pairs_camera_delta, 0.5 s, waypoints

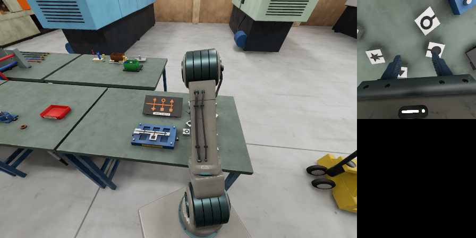R 116 13 876, 0 70 72, -80 -43 42, 65. Base. Camera 735, 0 -70 -72

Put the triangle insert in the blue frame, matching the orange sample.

position x=+94 y=-8 z=+35 rotation rx=+0.3 ry=+7.4 rz=+7.3 | base forward=+0 left=+0 turn_left=+0.0
